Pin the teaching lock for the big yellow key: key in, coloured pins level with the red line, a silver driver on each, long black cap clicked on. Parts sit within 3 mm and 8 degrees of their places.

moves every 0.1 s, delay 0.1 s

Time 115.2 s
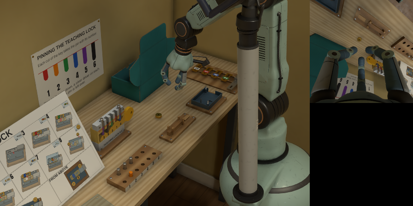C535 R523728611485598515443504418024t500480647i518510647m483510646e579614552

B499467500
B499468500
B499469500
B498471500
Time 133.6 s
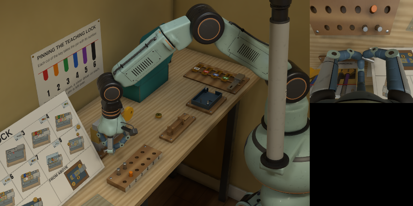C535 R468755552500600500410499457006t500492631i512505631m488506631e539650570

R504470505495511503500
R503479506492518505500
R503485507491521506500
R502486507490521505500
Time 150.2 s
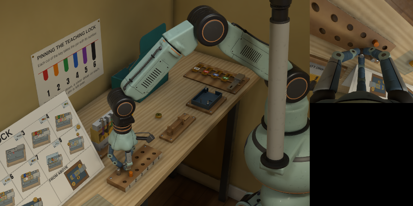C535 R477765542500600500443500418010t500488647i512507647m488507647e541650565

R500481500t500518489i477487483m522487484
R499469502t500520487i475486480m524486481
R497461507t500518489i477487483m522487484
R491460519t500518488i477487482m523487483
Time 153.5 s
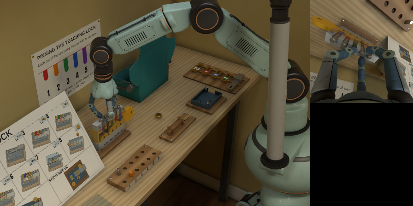C535 R460740578500600500443500418027t500478647i519511647m483510646e541648583

R500500500t500501500m496502502
R500493499
R501486495
R505487481m502498500
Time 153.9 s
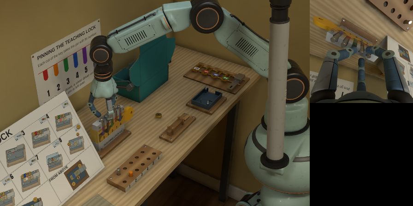C535 R460738578500600500443500418028t500480647i518511647m479512647e541647582

R509494467m504498499
R512504457
R514512453
R513517453
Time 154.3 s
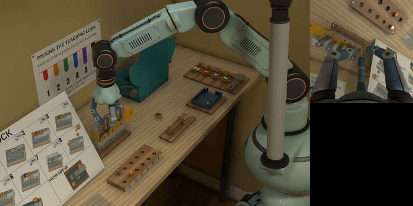C535 R464737563500600500443500418026t500480647i518511647m482511647e544644577

R513519454
R513521454
R513524457
R510528467
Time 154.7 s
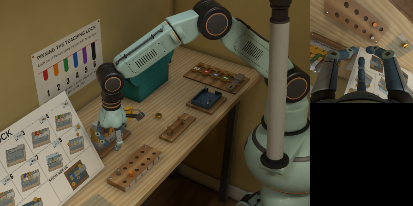C535 R470746542500600501443500418025t500480647i518511647m482511647e544646568

R506532480
R502530491
R501526497
R501521500t500505498i494496497m507496497
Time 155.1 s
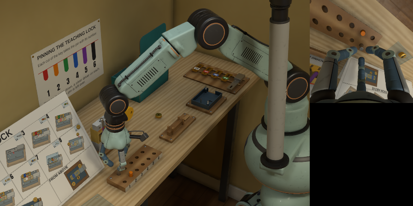C535 R472760535500600500443500418025t500480647i518511647m482511647e540652562

R500516501t500502500i498499500m502499500
R500509501t500506497i492495496m508495496
R500503500t500511495i486492493m514492493
Rt500499501i501501501m498501501
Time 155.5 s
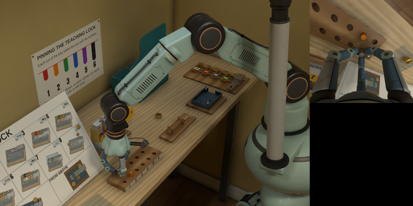C535 R472765535500600500443500418014t500484645i513507644m487508645e539654561

hold
Rt500494503i507504504m492504504
Rm496502502
Rt500499501i501501501
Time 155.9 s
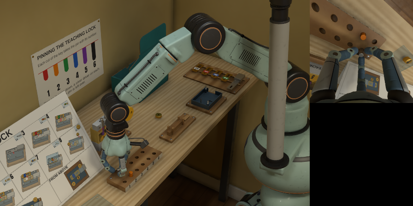C535 R472764535500600500443500418020t500482647i516509646m484509647e539654561

Rt500501500
Rt500506500i495497500m505497500
R500500501t500506500
Rt500506500i495497500m505497500
Rt500503499i497498499m503498499
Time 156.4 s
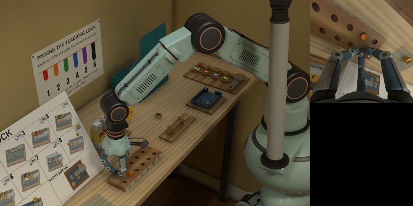C535 R472764535500600500443500418012t500487647i512507647m488507647e539654562

Rt500509496i489494494m511494494
Rt500517491i479488486m521488486
R500499500t500521487i474485480m526485480
R500492500t500520488i475485481m525486482
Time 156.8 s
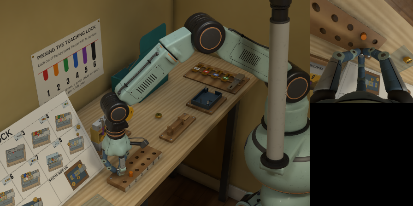C535 R472764535500600500443500418006t500490646i510506646m490506646e539654562

R500483500t500519489i476486482m523487483
R499471502t500518489
R498464506500501500500i477486483
R496464520500506500500
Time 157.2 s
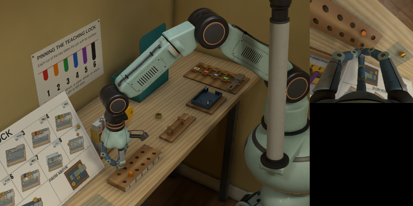C535 R472753536500600500443500418005t500490646i510506646m490505646e542649563

R494467534500511500500
R492472541500514500500
R491475542500516500500
R491476542500517499500
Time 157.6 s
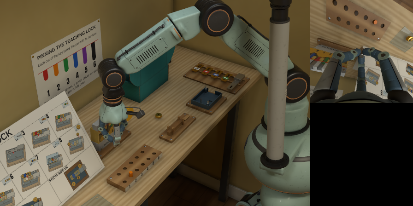C535 R469741550499600500430499429005t500490646i510506646m490505646e545644570

R492477542500518499500
R492479544501517500500
R491482546501515500500
R491492541500511500500
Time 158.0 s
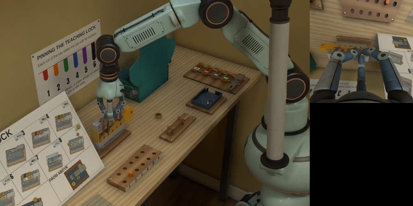C535 R466731569500600500414500449005t500490646i510506646m490505646e547641578

R493502536500507500500
R496509523
R498511511
R499508503
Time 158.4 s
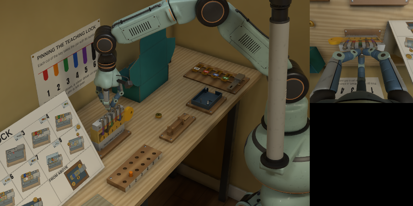C535 R463733582500600500410500457005t500490646i510506646m490505646e545643584

hold
hold
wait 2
R501503501
R502506502
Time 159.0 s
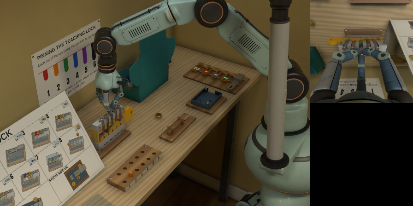C535 R463734583500600500410500457005t500490646i510506646m490505646e545644585

R501506501
R500505500
R500505500
R500504500t500514493i482488488m518490489
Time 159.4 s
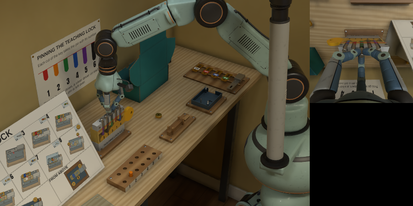C535 R463737583500600500410500457005t500490646i510506646m490505646e544644585

Rt500505498i494496497m506497497
R500501500t500499500i501501500m499500500
Rt500497500i503502500m497502500
Rt500495499i504502499m496502499
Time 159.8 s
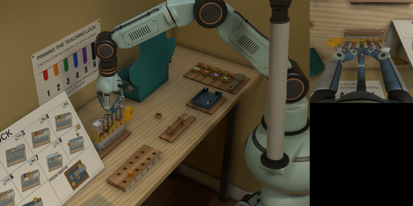C535 R463738583500600500410500457008t500489646i511507646m489506646e544644585

Rt500491500i507504500m493504500
Rt500493500i505503500
Rm496502501
hold
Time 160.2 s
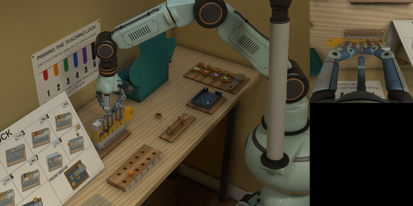C535 R463738583500600500410500457022t500481646i517510646m484509646e544644585

hold
R500492502
R498486506500501500500
R493489519500503500500
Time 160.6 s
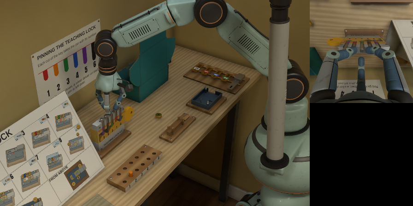C535 R463735584500600500410500457025t500480646i518511646m482510646e545644585

R487496534501507501500t500493500i506503500m494504500
R483501547501515502500t500481500i516509500m484510500
R482502553501523502500t500476500i521512500m479512500
R483503555501528503500m483510500
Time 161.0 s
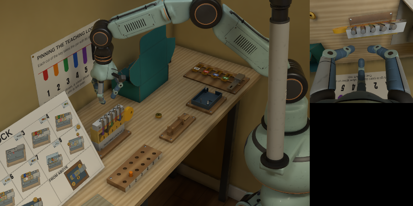C535 R457734603498600501402498478053t500464646i529517646m470517647e541649593

R484504556501531504500
R489504557501533504500t500497500i504502500
R494505558501533505500
R502505558500531505500
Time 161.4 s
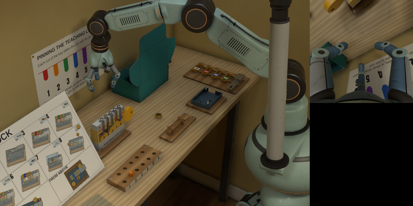C535 R452735625494600504402494520074t500455646i539523646m461523647e538656601

R509506557500527504500
R515506555500520503500
R520507553500512502500
R525507552501506501500
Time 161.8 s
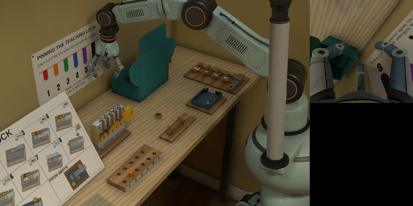C535 R458738653490599506417489555074t500455646i539523646m461523647e541658614

R527507552
R526509550
R524513549
R520516543
